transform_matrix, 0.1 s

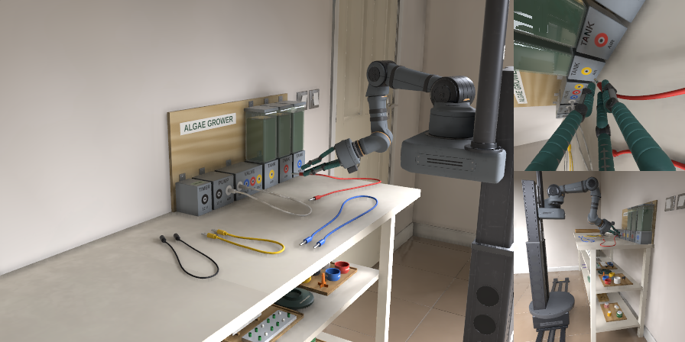R 621 -143 927, 83 34 -43, 13 -89 -45, 16. Base. Camera -341 1592 1414, 55 -80 -24, -83 -56 -1
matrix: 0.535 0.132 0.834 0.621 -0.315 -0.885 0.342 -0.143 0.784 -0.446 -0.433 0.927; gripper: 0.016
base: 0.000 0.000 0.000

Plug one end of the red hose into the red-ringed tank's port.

matrix: 0.472 -0.027 0.881 0.632 -0.404 -0.895 0.189 -0.166 0.784 -0.445 -0.433 0.927; gripper: 0.000
